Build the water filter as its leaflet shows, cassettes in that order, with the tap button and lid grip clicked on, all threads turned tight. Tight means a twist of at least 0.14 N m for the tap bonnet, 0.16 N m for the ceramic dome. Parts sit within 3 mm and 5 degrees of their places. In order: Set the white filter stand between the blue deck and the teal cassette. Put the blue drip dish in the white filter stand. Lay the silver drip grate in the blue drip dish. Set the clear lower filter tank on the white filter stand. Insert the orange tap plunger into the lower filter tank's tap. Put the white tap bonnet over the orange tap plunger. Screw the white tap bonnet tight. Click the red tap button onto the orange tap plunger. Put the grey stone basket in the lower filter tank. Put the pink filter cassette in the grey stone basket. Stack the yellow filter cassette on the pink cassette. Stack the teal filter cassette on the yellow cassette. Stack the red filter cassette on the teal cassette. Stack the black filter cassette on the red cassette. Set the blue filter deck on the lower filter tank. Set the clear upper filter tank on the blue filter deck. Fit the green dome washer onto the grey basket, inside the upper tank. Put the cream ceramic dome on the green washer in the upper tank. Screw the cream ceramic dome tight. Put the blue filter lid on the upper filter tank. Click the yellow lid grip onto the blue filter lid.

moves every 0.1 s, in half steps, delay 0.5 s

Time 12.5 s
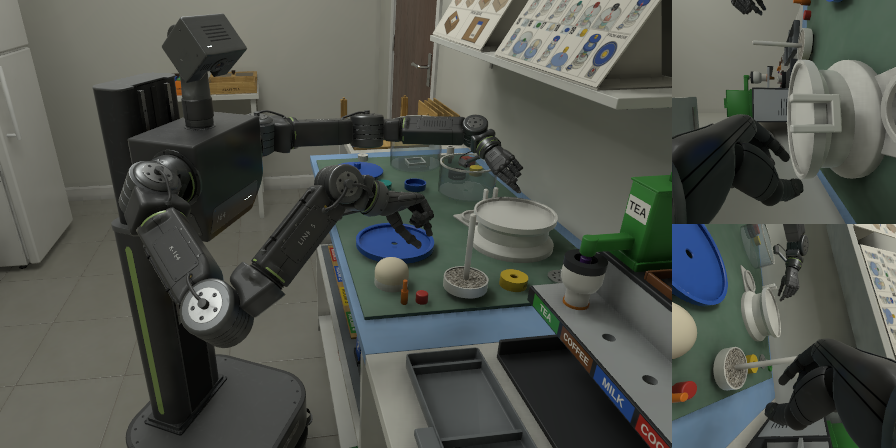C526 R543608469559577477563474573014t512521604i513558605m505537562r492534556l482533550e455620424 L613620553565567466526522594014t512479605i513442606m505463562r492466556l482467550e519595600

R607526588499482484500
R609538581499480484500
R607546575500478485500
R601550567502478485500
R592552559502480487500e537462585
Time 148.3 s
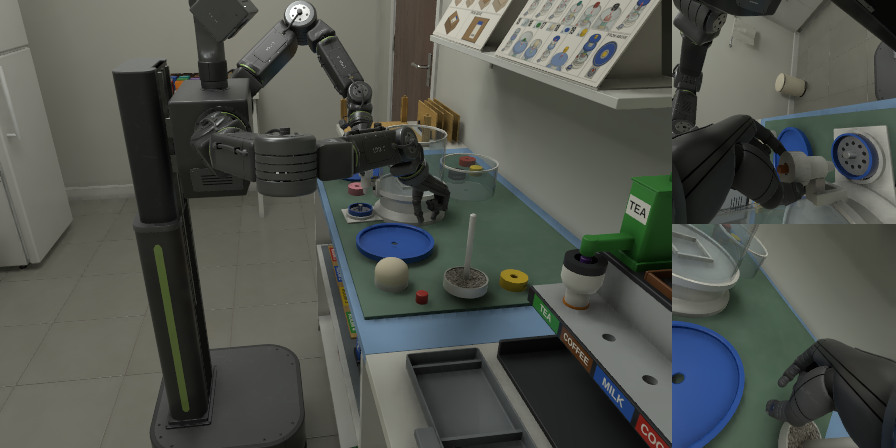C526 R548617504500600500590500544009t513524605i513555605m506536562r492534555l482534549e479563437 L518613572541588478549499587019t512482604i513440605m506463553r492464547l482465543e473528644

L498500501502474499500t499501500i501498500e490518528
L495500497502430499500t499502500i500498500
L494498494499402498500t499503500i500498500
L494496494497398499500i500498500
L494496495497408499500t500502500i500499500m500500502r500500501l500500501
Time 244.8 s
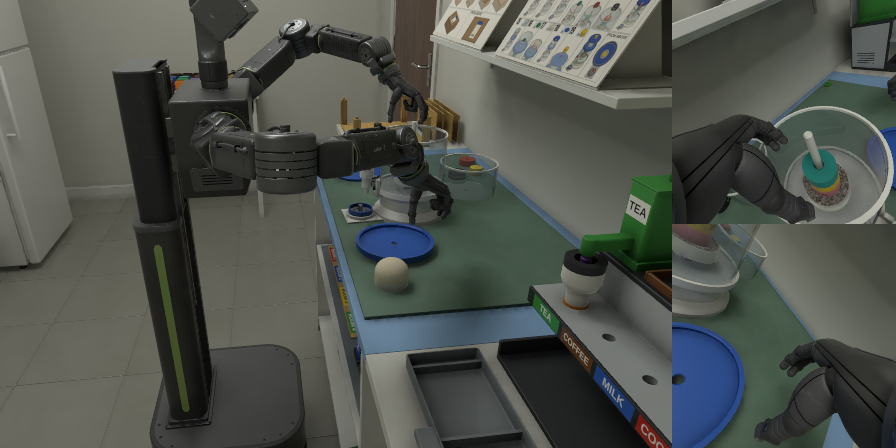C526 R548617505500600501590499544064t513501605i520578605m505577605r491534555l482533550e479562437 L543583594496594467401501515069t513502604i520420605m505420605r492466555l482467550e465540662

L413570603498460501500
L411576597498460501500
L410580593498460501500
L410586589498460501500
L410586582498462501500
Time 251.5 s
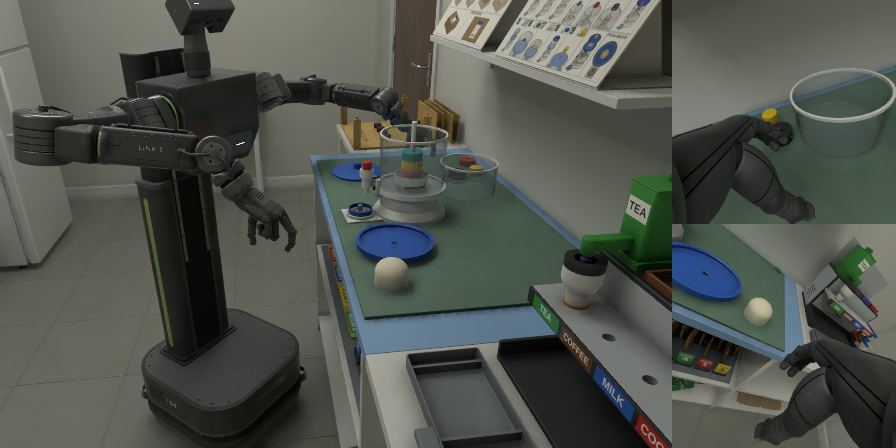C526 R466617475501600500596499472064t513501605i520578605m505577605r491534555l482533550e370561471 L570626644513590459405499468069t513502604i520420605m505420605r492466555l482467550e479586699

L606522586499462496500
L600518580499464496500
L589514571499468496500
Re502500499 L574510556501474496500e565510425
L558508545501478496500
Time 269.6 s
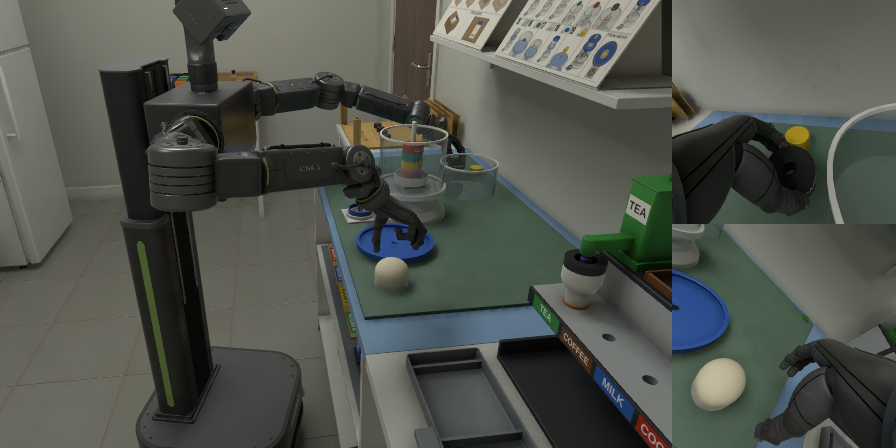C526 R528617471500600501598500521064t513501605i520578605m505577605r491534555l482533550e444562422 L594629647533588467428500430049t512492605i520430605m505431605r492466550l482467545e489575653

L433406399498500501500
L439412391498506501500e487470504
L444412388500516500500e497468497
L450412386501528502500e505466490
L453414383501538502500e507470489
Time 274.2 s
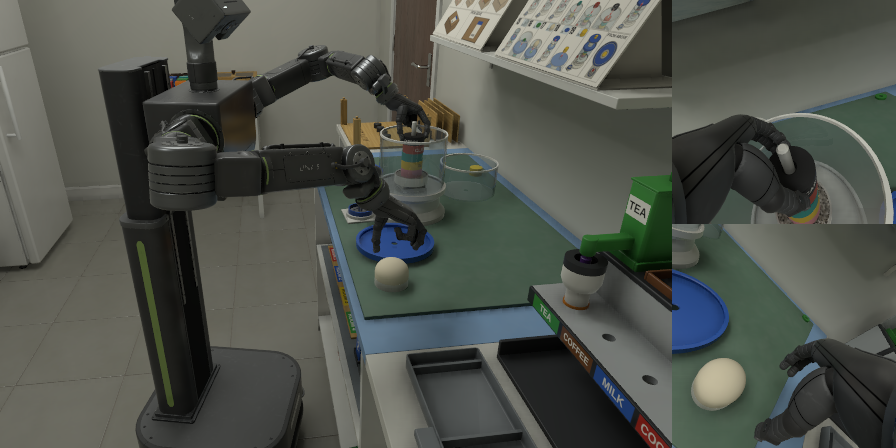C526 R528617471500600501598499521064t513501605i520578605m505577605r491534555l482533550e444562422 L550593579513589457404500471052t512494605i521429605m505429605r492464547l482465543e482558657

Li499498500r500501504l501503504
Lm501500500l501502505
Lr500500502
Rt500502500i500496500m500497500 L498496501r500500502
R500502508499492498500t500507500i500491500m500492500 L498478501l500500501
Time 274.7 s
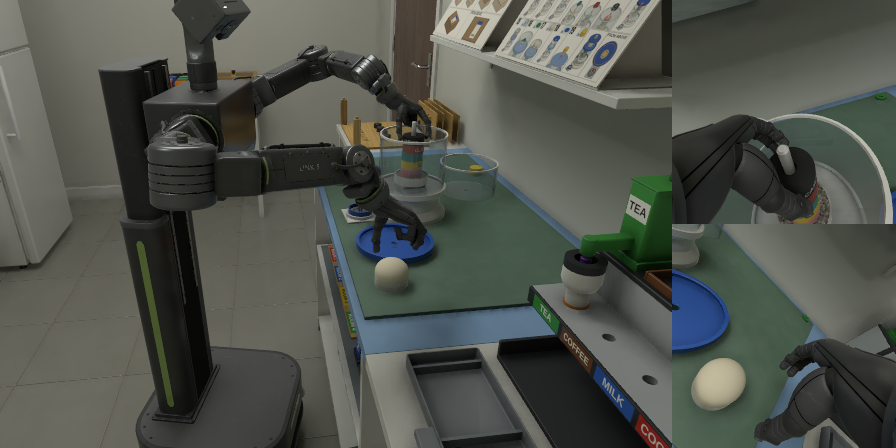C526 R528617471500600501598499521064t513501605i520578605m505577605r491534555l482533550e444562422 L550593579513589457404500471064t512500605i521423605m505423605r492466550l481465544e482558657

R504504513499484496500t500511500i500487500m500488500 L496454499502504499500t500499500i500503500m500503500r500500502l500500501
R507506523498474494500t500511500i500487500m500488500 L492426494508512498500t500493500i500508500m500508500r500500502l500500501
R511508528498468492500t500510500i500488500m500488500 L486406483514522498500t500490500i500512500m500512500
R513510534500462492500t500510500i500495500m500495500 L469402460520530496500t500490500i500512500m500512500
R516512537499458490500t500508500i500496500m500495500 L450410434525536494500t500490500i500512500m500512500e510430459
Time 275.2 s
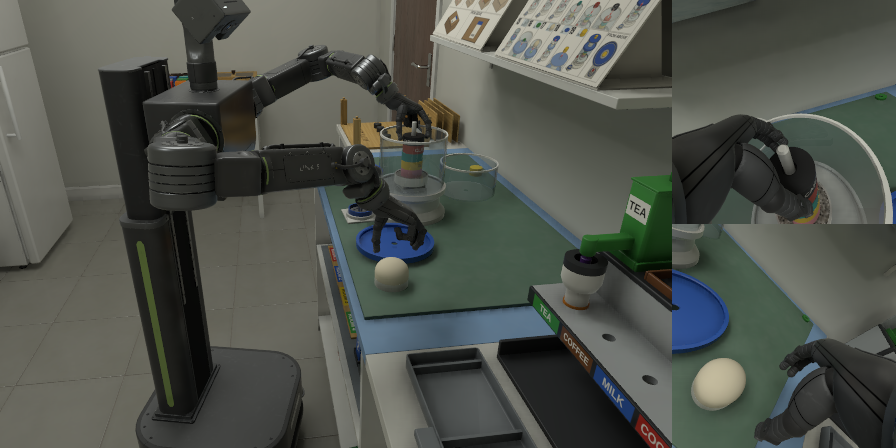C526 R528617471501600500598499522059t513503605i520574605m505574605r491534555l482533550e444562422 L550592579513589457404500471064t512499605i520422605m506422605r492466554l482467549e482558657

R517512541499454490500t500503499i499497499m500497499 L430438411527540492500t500491500i500505500m500506500e512424450
R515514541499452490500t500501500i500498500m500498500 L417470396526540490500t500491500i500505500m500505500e514428445
R515514541501452489500t500503499i500499500m500498500 L414510393526540490500t500498499m500503499e524448442
R516514543503452489500t500510498i500497500m500496499r500500498l501501498 L415542397526540488500t501493498i500507499m500507498r500500498l500499499e532466440
R518514543503452489500t500502500i499500500m500499500r500499500l501500500 L428576409526542488500t500499500i500501500m500501500r499500500l500499500e540488446
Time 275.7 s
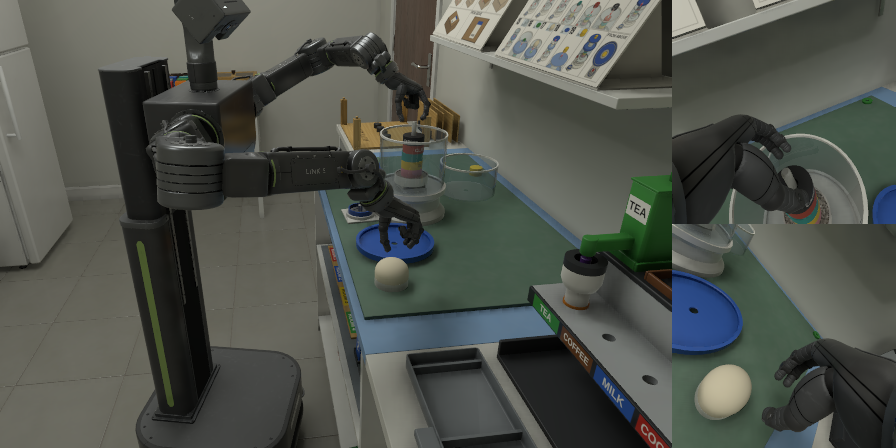C526 R530619477505600500591496542029t513518605i520560605m505560605r491534555l482533550e447562423 L546576574509593464401504484038t512488605i520437605m506437606r492466556l482467550e483550653

R518514543503452489500t500498500i500501500m500501500 L441602426523542487500t501493499i500502499m500502499r500500499e542508453
R517516541503452489500t500495501r500500501l500500501 L457624449522542485500t500501501i500498501m500498501r500500501l500500501e543528464
R517516541503452489500 L468636466520542483500i500499500e544546472
R517516541505452490500 L476642478519542481500e544562480
R517516541505452490500 L481644485519542479500e545582484
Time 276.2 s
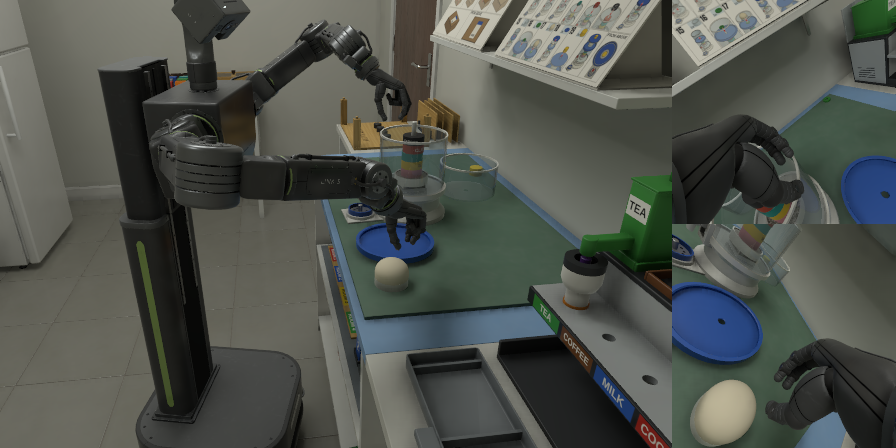C526 R534622485511599503572490569018t513525603i520556605m505556604r491534554l482533549e454563426 L530578555509597479402512513021t513479604i520444605m506445604r492466555l482467549e487540642

R517518541505450490500 L484646490516542478500e541590489
R517518541507450489500 L487642493516540478500
R517520541508450491500 L491632497512536479500
R516522539508452491500 L491618499511532480500
R514524538508452493500 L494596500507528483500e512568498
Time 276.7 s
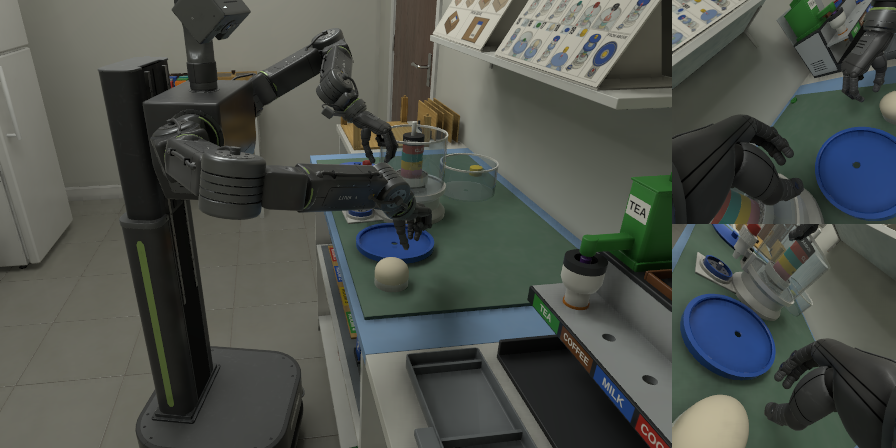C526 R538625493516598509545484588025t513521604i520558605m505558605r491534556l482533550e461569429 L525604547517598490411519542024t513479605i520442605m506443605r492466555l482467550e496548636

R513524536508454493500 L494576502506522486500e508552498
R511526530508456493500 L496548501
R510526524508462493500 L496524501503508495500
R505524517507468496500 L498508501
R504520513505474496500e527520533
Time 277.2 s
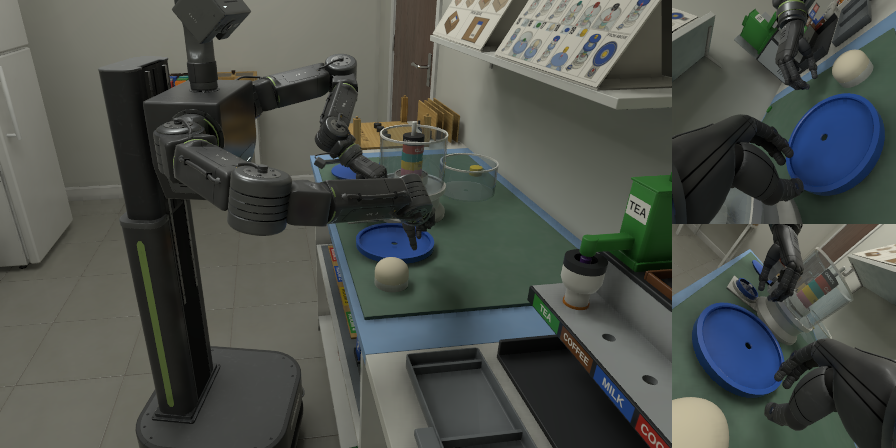C526 R542629500517597519513478597025t513521604i520558605m505558605r491534556l482533550e470578435 L523629546528596493427526564024t513479605i520442605m506443605r492466555l482467550e502565635

R500514508504482499500e518512524
Re513504515
hold
hold
hold
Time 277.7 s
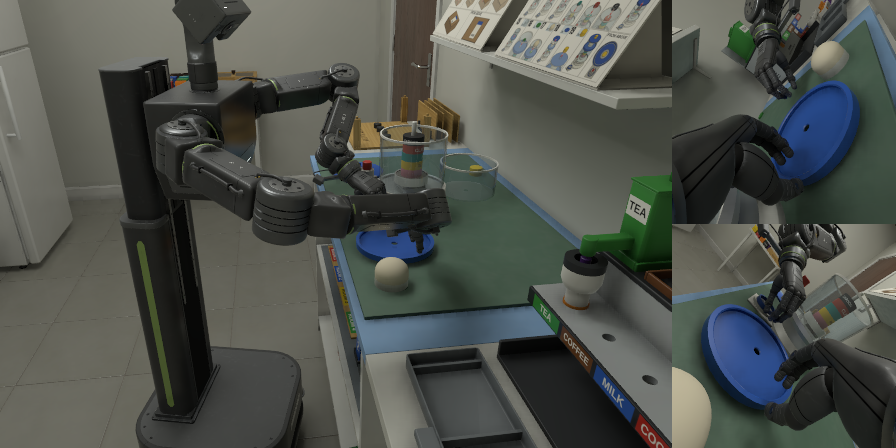C526 R544634505514595528487473596025t513521604i520558605m505558605r491534556l482533550e477585442 L523635546532595493433527569024t513479605i520442605m506443605r492466555l482467550e502569634

hold
R499514498499500498500 L499514503500498500500
R501528497497500499500 L501528502
R499536498 L501536502
R500534500t500503500i500498500m500498500 L500534500t500496500i500502500m500503500
R498522501t500505500i500496500m500496500 L498524501t500494500i500504500m500505500
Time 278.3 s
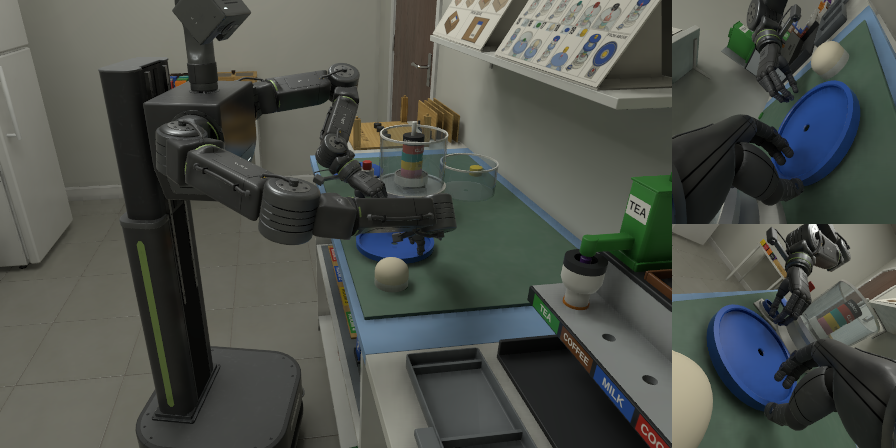C526 R544635506513595530483472595025t513521604i520558605m505558605r491534556l482533550e479585444 L523635546532595493433527569024t513479605i520442605m506443605r492466555l482467550e502569634

R498514501m500496500 Lm500505500
Rt500504500i500496500m500495500 Lt500495500i500504500m500505500
Rt500504500i500496500m500495500 L498502501t500495500i500504500m500505500
Ri500496500m500501500 Lt500495500i500504500m499500500
Rt500504500i500496500m500501500 Lt500495499i500504500m500500499
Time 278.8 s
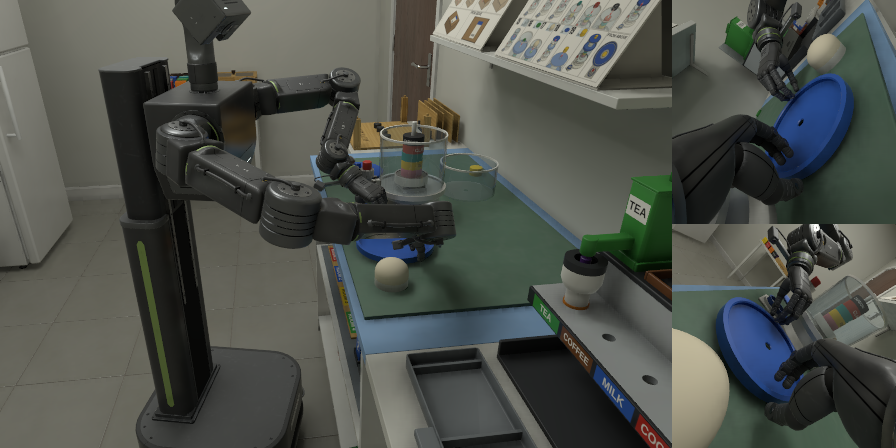C526 R545641505513595529483473595023t513522604i520557605m505557605r491534556l482533550e479588445 L524641546531595494432527568021t513478605i520443605m506444605r492466555l482467550e503574634

Rt500504500i500496500 Lt500495500i500504500
R498498501t500504500i500496500 Lt500499500i500504500
Rt499504500i500495500 Li500505500
Rt499504500i500494500 Lt500495498i500502499m500502499
Rt500499500i499493500 Lt501485494i499506497m499507497r500500498l501500498
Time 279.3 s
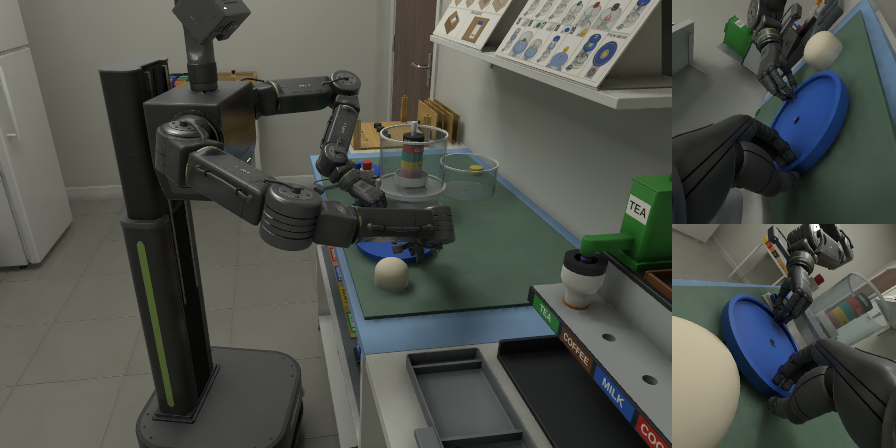C526 R545642505513595529483473595012t513528604i520551605m505554605r491534556l482533550e479589445 L523642546532595494432527568009t513470605i520449605m505447606r492466555l482467550e503575634

Rt501505498i499496498m500497499 Lt503476489i498509495m499511495
Rt502515494i497492496m499492497r500500498l500500498 Lt503475488i497511495m499512495r500500497
Rt503524489i497488494m499489495 Ll500500498
Rt504524489i497487494m499490496r500500497l501500498 Lt504477489r500500498
Rm500490496l501500498 Li498511495r500500498l500500498
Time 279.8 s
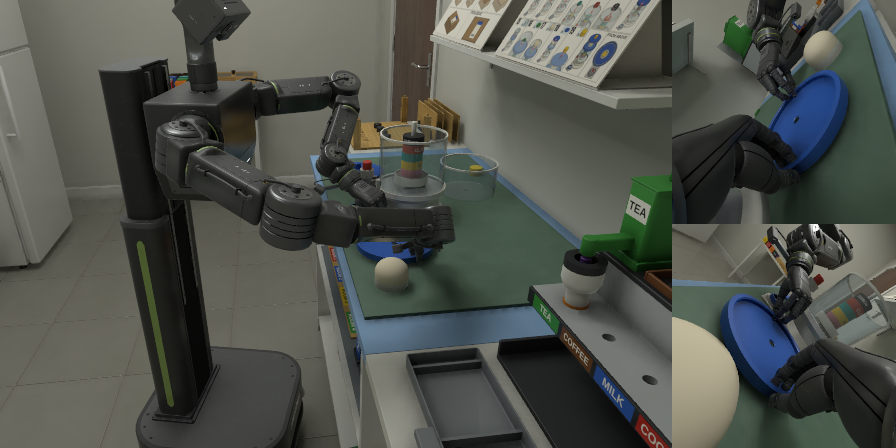C526 R545642505513595529483473595007t512532605i521548606m505555605r491534556l482533550e479588445 L523642546532595494432527568006t513468605i520452606m506447605r492466555l482467550e503575634

Ri497487494r500500498 Lr500500498l501500498
Rr500500498l500500498
Rr500500498l500500498 Lt505477489r500500498l500500498
hold
Rr500500498l500501498
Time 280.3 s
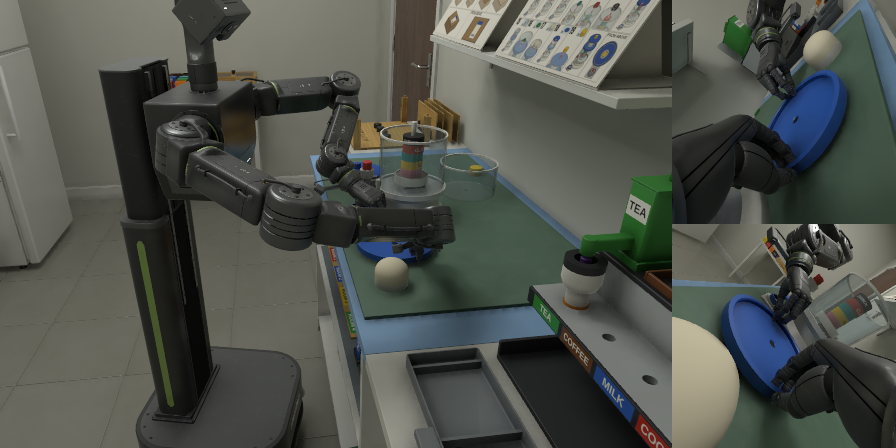C526 R545642505513595529483473595003t512534604i520547606m505552605r492534553l482533547e479589445 L524642546532595494432527569003t511466604i519453605m505448605r492466551l482467546e503575634

R498498501 L498496501r500499498l500499499
R498486501 L498482501
R498468501r500501498l500501499 L498466501e499468503
R496446499499502498500 L498446501
R494428500 L498430501500502500500
R492412500500504500500e491458484 L499412503
R492398500500504500500e493450485 L499398503500504500500t506478489i498512495r499499499l500499499
R492388502500506500500e491442484 L500386506500504500500
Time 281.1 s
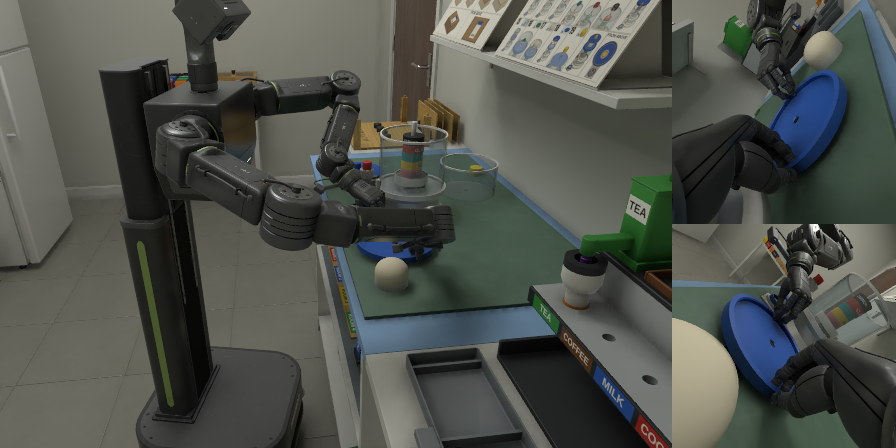C526 R545640505513595529483473595003t512534604i521546605m506551605r492534549l482534544e479588445 L524640546531595494432527568003t511466604i520453605m506448605r492466548l482466544e502573634

R492382502e494444487 L500380506500506500500
R494376506500506500500t506523488r500501499l500500499 L501376510500506500500
R493376511 L502374512500506500500
R494376514500506500500e499444504 L503376516500506500500e444424530
R495378518500506500500e503444510 L505376522e439430532
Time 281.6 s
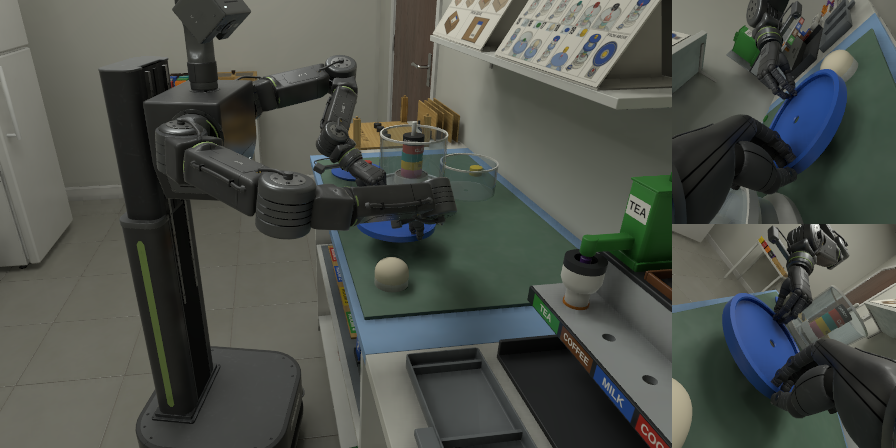C526 R544624505514595529485474595003t512534604i521546605m506551605r492535548l482535543e477579441 L524624547531595493434527570003t512466604i520453605m506448605r491465547l482465543e499560637

R500378525500506500500e507442517 L506378527499504498500e435440535
R502380533500506500500e512444524 L509380535499504498500e434452537
R505386544e519448534 L513386548500506500500
R509394556500506500500e524448543 L518394559498506501500
R514406571e529450554 L523406574498506501500
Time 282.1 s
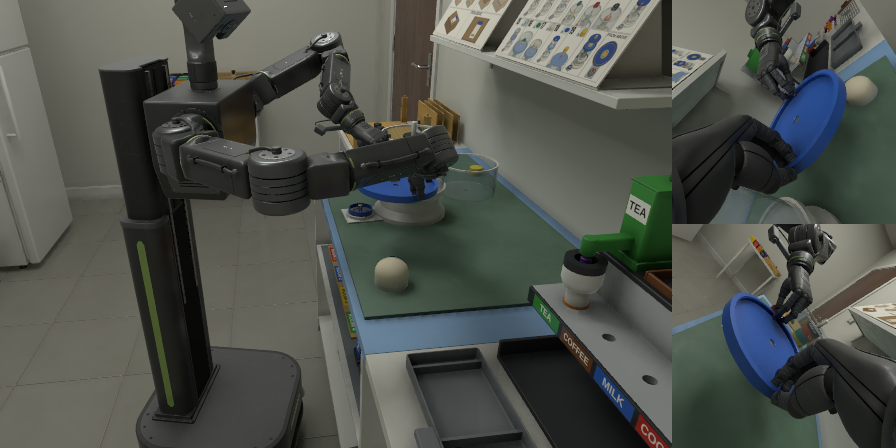C526 R543600507515595528489474596002t512534604i521546605m506551605r492536547l482535542e476568440 L525600549531595492437527573003t512466604i521453605m506448605r491465547l482465543e490545643

R518420584500506500500e532454563 L527420586500506500500
R522438596500506500500e537460572 L531436599
R525454605501506497500e539470578 L533452607500504500500
R526468611501506497500t506522489i496486494m499490495e539476584 L535470613500506500500t507478489m499512494r500499500
R527482613501506497500e538482589 L536484615
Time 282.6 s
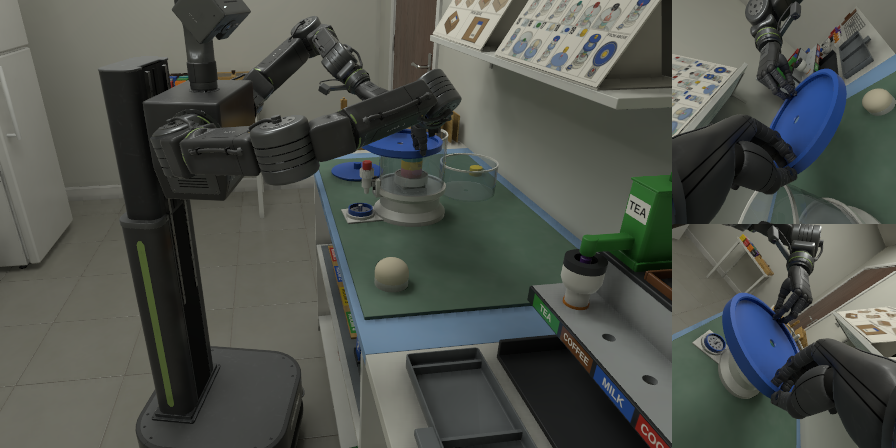C526 R545578515516595527492474596002t512534604i521547605m506551605r492536547l482535542e479558447 L528578559531595490439527575003t512466604i521453605m506448605r491465547l482465543e477539652

R526494611500506500500 L535496613500506500500
R526504605499506498500 L534504609
R523514593 L530514597502504499500
R519520580501506497500 L526522582
R512528559 L519530561502502499500
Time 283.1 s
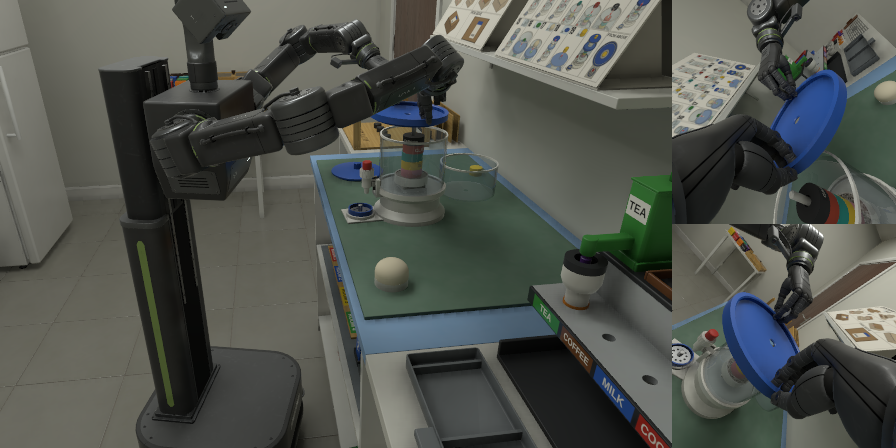C526 R551569536517595527496473596003t512534604i519547605m506551605r492536547l482535542e487551462 L535569579530595489442528577003t513466604i521453605m506448605r491464547l482465543e468548663

R508532539 L513532540
R502526520 L507524521
hold
hold
L497500499500500500500
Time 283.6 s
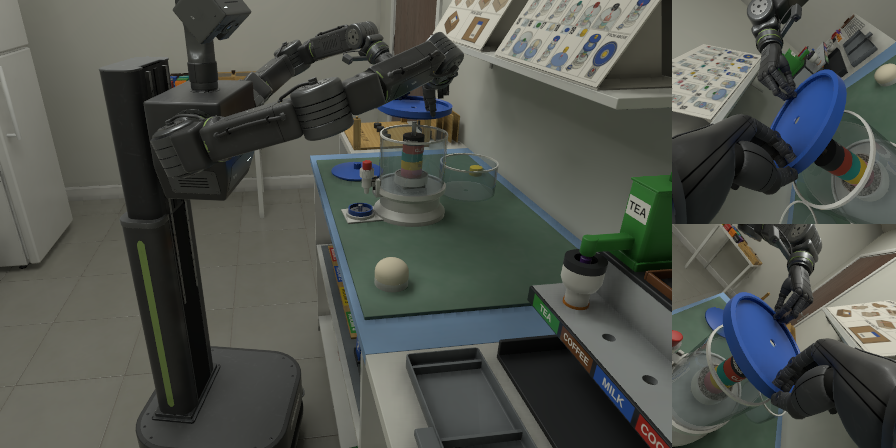C526 R556571554518595526499474596003t512534604i519546605m506551604r492536547l482535542e493551477 L542571598530595488445528579003t513466604i521453605m506448605r491464547l482465543e463557668

hold
hold
R497498499500502500500
hold
hold
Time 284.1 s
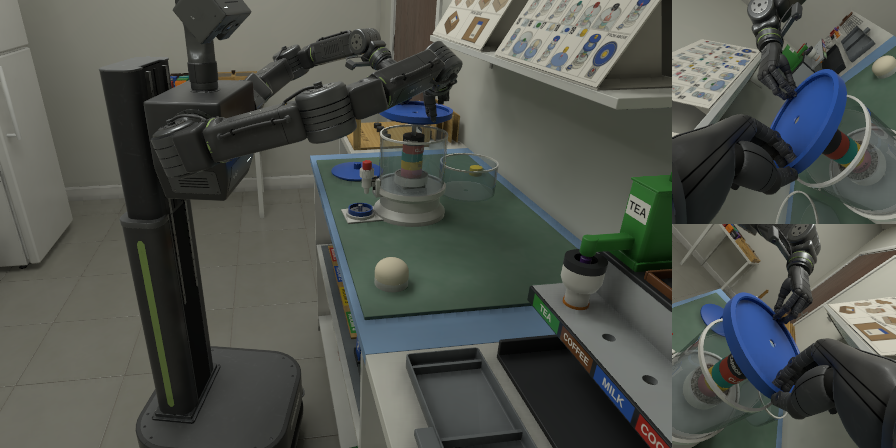C526 R557575557518595526499473596003t512534604i519546605m506551604r492536547l482535542e494553478 L543575601530595488445527579003t513466604i521453605m506448605r491464547l482465543e462559669

hold
Rt508523489
hold
R497498497 L497498497
R496498495 L496498495
Re501496502
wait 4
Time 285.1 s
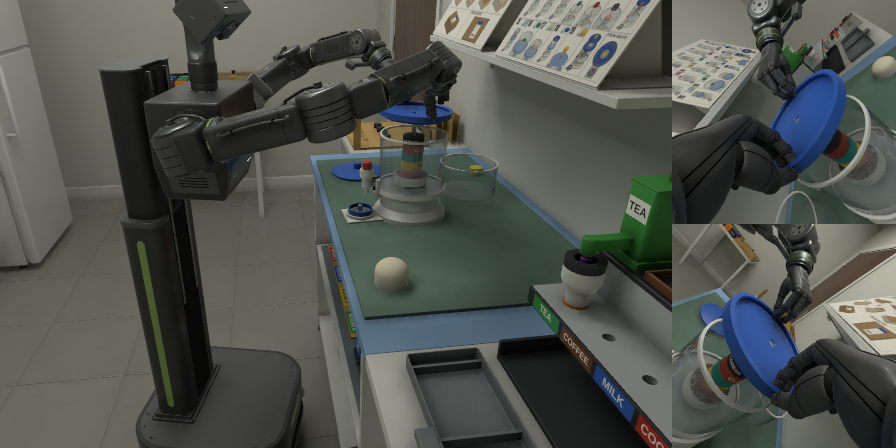C526 R557575557518595526500473596003t512534604i519546605m506551604r492536547l482535542e494553478 L543575601530595488445528579003t513466604i521453605m506448605r491464547l482465543e462559669

R496500499 L497500499
R495504497501500497500 L495504497501500497500
R493508498501500496500 L495508497501500496500
R493512498500500494500 L495510497502500493500
R494512500500500494500 L495512497
R496512499 L496514499
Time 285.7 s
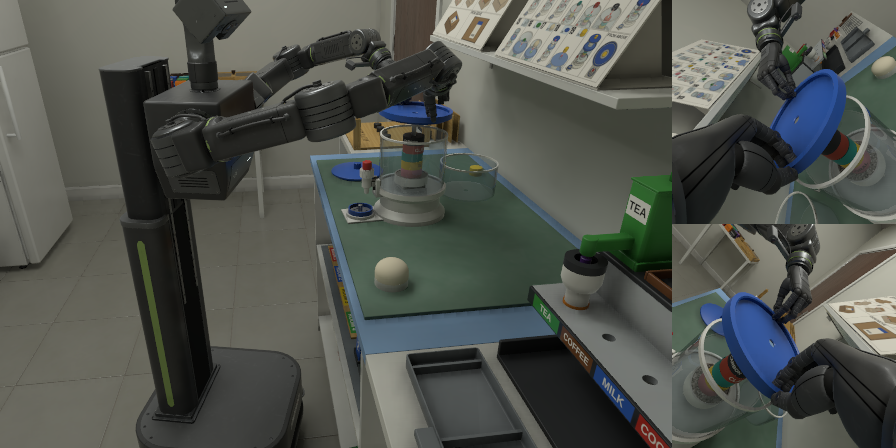C526 R557575556518595526500473596003t512534604i519546605m506551604r492536547l482535542e493552478 L543575600530595488445528579003t513466604i521453605m506448605r491464547l482465543e462559669

R496514499 L496514499
R497514499 L497514499
R497514497 L497512497
R497514497 L497512497t507478490i496513495
R497512497 L497512497
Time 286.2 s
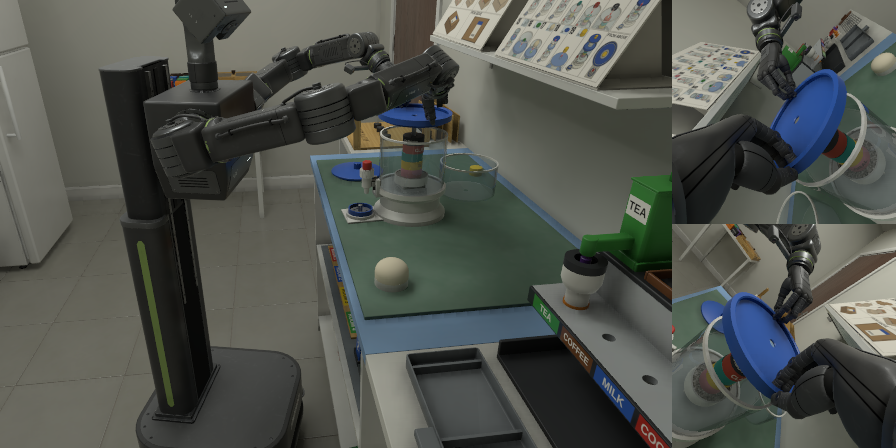C526 R556577556521594527499473596003t512533604i519546605m506551604r492536547l482535542e493553476 L542577600533594489446529579003t513466604i521453605m506448605r491464547l482465543e461561670

R497512499 L497512499
R497512499 L497514499
R497514499 L497514499
R497514497 L497514499
R497514497 L497512499
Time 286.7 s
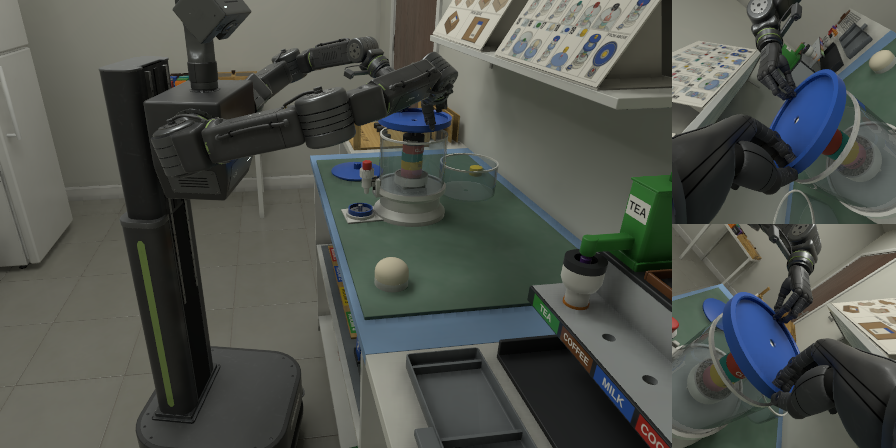C526 R556580556522594527499473596003t512534604i519546606m506551604r492536547l482535542e493555475 L542580600533594489446529579003t513466604i518453605m506448605r491464547l482465543e461562670

R497514497 L497512499
R497512499e501502502 L497512499
R497512499 L497512499
R497512497 L497512499
R495514497 L497512497
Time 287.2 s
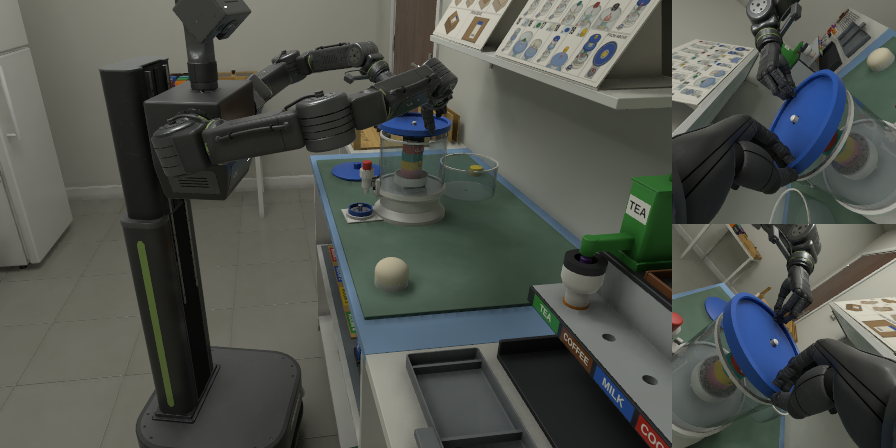C526 R556583556522594527499473596003t512534604i519547606m506551604r492536547l482535542e494557474 L543583600533594489446529579003t513467604i518453605m506449605r491464547l482465543e460563671

R497514497 L497514497
R497510497 L497512497
R497506499
hold
R497498499 L497498499
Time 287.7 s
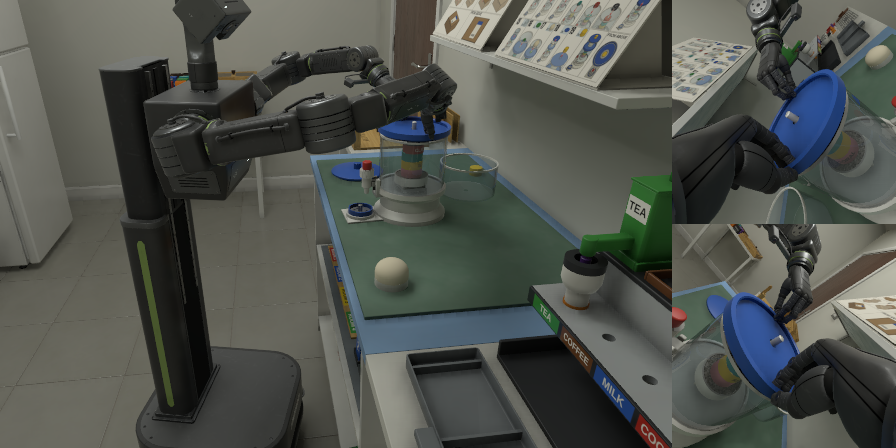C526 R556586556522594527499473596003t512534604i519547606m506551604r492536547l482535542e494557474 L543586600533594489446529579003t512467604i518453605m506449605r491464547l482465543e460564671

hold
hold
hold
hold
hold
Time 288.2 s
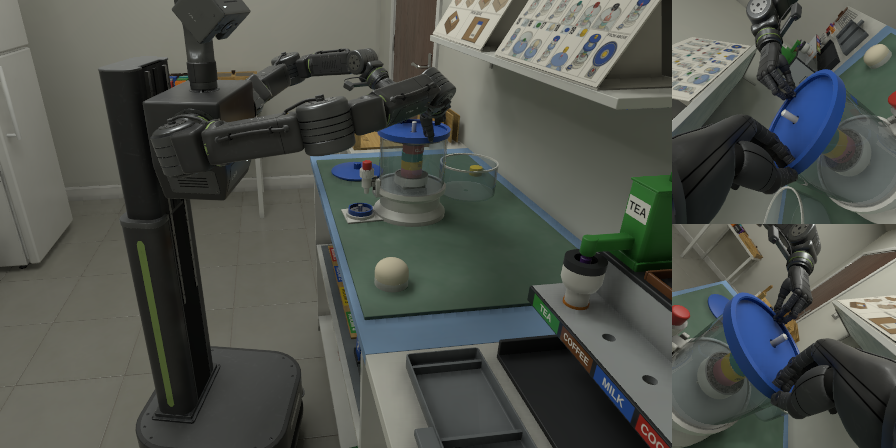C526 R556587556522594527499473596003t512534604i519547606m506551604r492536547l482535542e494558474 L542587600533594489446529579003t512467604i518453605m506449604r491464547l482465543e460565671

Rt506517493i499490496m499492497 Lt505483493i500509496m499509496
R497496499t502506498i500497499m499497499 L497496499t502494498i500503499m500503499
Rt500499500i500501500m500501500 Lt500501500i500499500m500499500
Rt500499500m500501500 Lt500501500i499499500
Rt500499500i499502500m501502500 Lt500502500i499498500m500498500
Rt500498500i499502500m500502500 Lt501502500i499498500m500497500
Rt501493500i500507500m500506500r500500501l500500501 Lt501507500i500494500m500494500r500501501l500501501
Rt501493500m500505500r500498503 Lt501507500i501495500m500496500r500500503
Rm500502500r500499505l500499503 Li502496500r500501503l500502504
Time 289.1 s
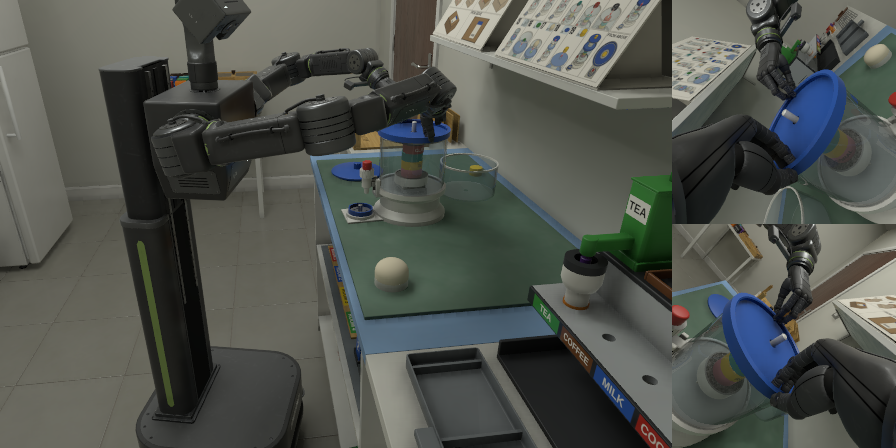C526 R556587557522594527499473596007t512531604i519548606m506552605r492536547l482535542e494558474 L542587600533594489446529579007t512469604i518451606m506447605r491464547l482465543e460565671

Ri501502499m500499500r500499503l501498505 Lm500502501r500501506l500501503
Rr500500502 Ll501501505
Rr500501503l500500503 Li501500500r500501504
R497496497r500500503l500500502 L497496499r500501502l501500503
R495482491500502500500 L497486499r500500501
R492468480499506503500r500500502 L497476499r500500501l500500501
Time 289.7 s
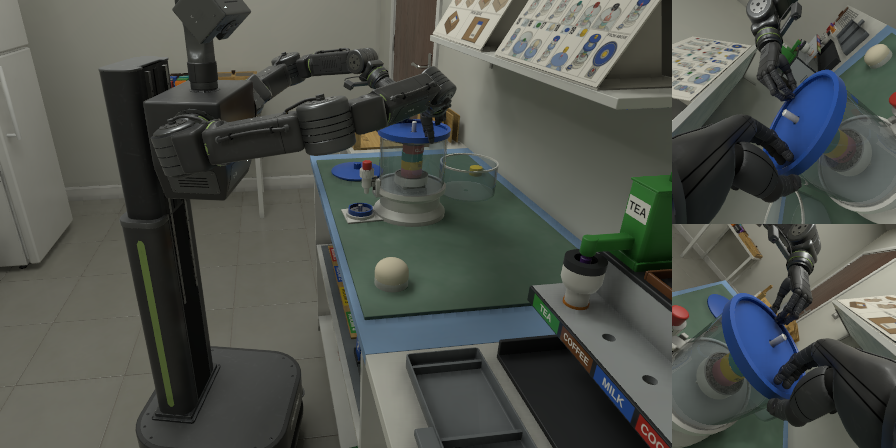C526 R556587557522594527499473596020t512524604i519555606m506557605r492534550l481534544e494558474 L542587600533594489446529579019t513476604i519445605m506443605r491465550l481466545e460565671

R483466453497512503500r500500501l500500501 L501472504500498500500
R474472424494520506500r500500501 L505476509500496500500
R463480396492528509500e452460412 L505484509
R458484379490532509500e438456402
R455488369489536512500e430456402 L501496502500498500500
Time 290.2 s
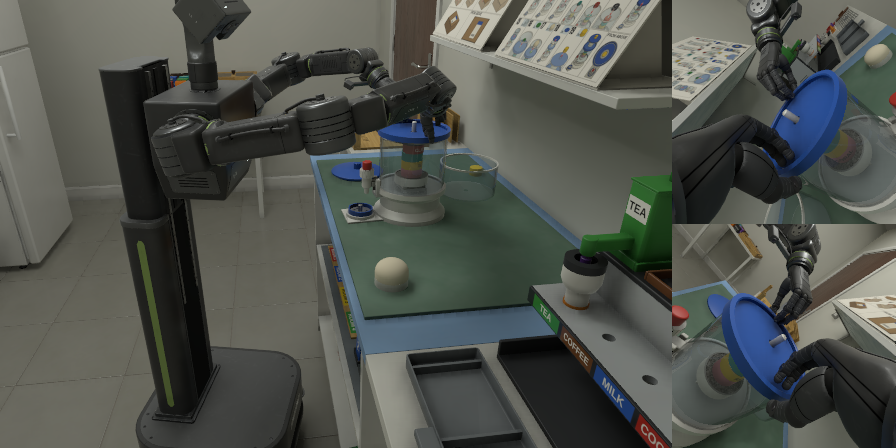C526 R556586556522594526499473596019t513524604i520555605m506556605r492534554l482533549e493557473 L543586601533594489446529579019t513476604i520445606m506445606r491466555l482467550e460564671

R454490366490536514500e425464406
R455490363490538514500e420470412
R455490361492538513500e417478417
R455490361492538515500e417484423
R455490361492538515500e417492429
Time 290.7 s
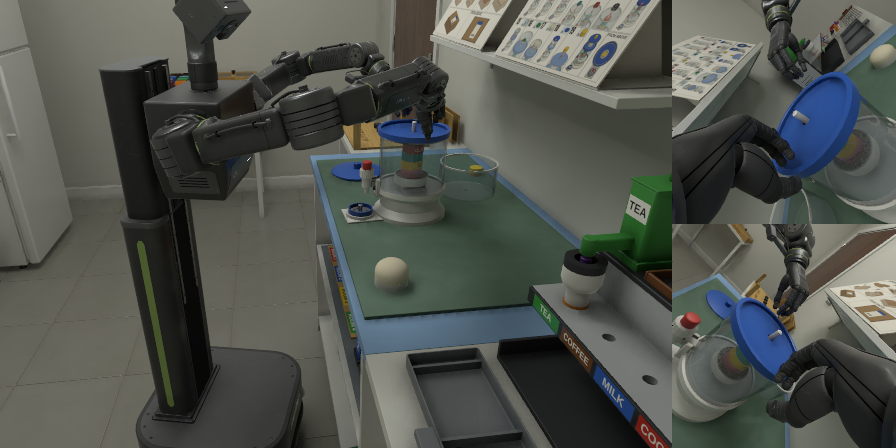C526 R551581539521596519516478596019t513524604i520555605m506556605r492534555l482533550e484549457 L544583602533594489445529578019t513476604i520445606m506445606r491466555l482467550e460564671

R455490361493538517500e419498435
R455490361493538517500e419504441
R455490363495536516500e423510447
R458490364495536516500e427512454
R461490376496532514500e436514461
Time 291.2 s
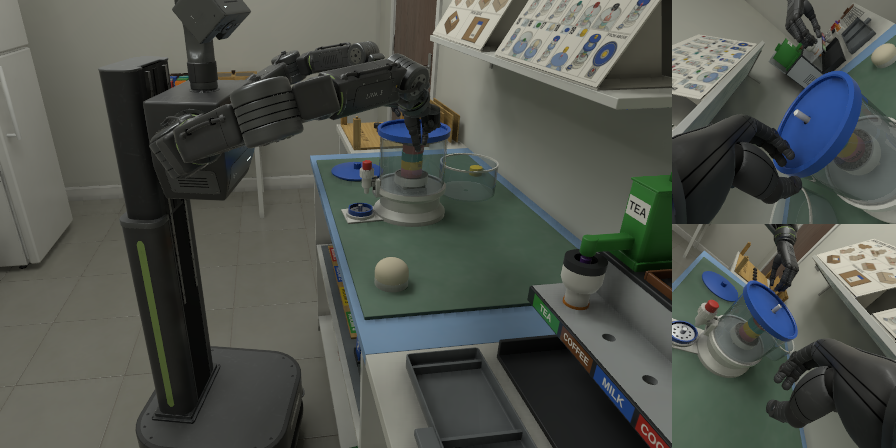C526 R542579513516598508541486590019t513524604i520555605m506556605r492534555l482533550e467545440 L544583602533594489444529578019t513476604i520445606m506445606r491466555l482467550e460563671

R465492389496530514500
R471494408497524511500
R477494427497520509500
R484496455
R490496476
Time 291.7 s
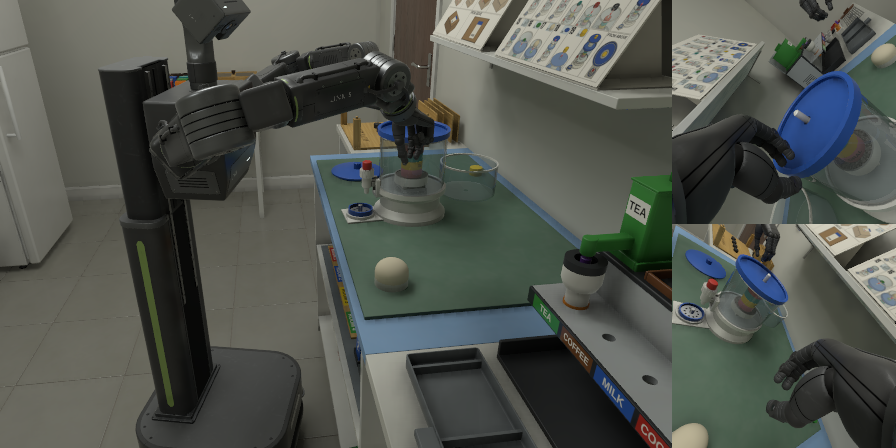C526 R533578486507600502563494577019t513524604i520555605m506556605r492534555l482533550e451546429 L544583602533594489444529578019t513476604i520445606m506445606r491466555l482467550e460563671

hold
hold
hold
hold
hold
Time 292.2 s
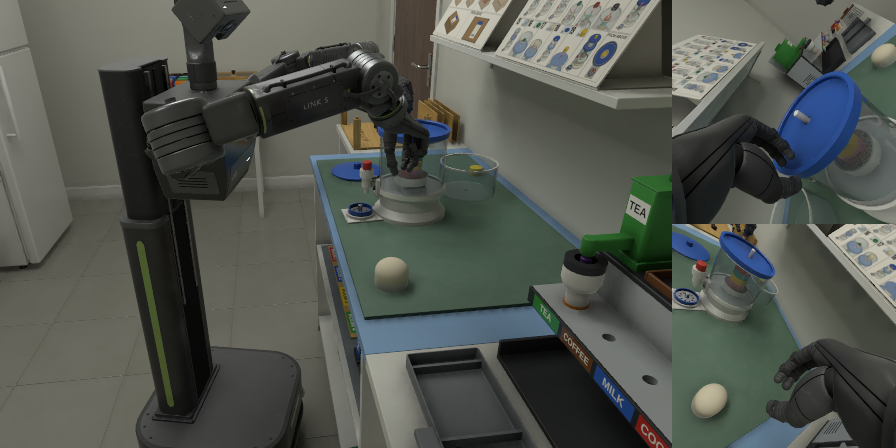C526 R528577470501600501574499567019t513524604i520555605m506556605r492534555l482533550e444549426 L544583602533594489444529578019t513476604i520445606m506445606r491466555l482467550e460563671

R498500501
R499500503
L499498503
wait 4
Lt500501500i500498500
Lt500508502i500490502m499495501r500501504l501501501
